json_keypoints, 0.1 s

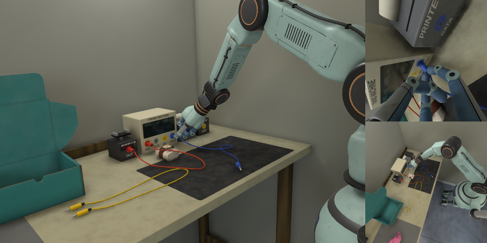R 702 -127 50, 67 19 -72, -74 10 -66, 16, tips 0 29 102, 10 5 146, -7 3 146. Base. Camera -154 630 391, 71 -66 -24, -69 -73 -5
{"arm": {"points": [622.2, -150.3, 136.3, 715.4, -128.9, 61.7, 688.8, -125.5, 38.0], "thumb": [0.0, 28.7, 101.9], "index": [9.7, 5.3, 145.7], "middle": [-7.3, 3.0, 145.8]}, "base": [0.0, 0.0, 0.000]}

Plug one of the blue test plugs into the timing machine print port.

{"arm": {"points": [634.8, -150.7, 138.7, 724.2, -129.1, 60.7, 707.1, -126.9, 45.2], "index": [0.1, 0.0, 140.9], "middle": [5.3, -6.9, 137.0]}}
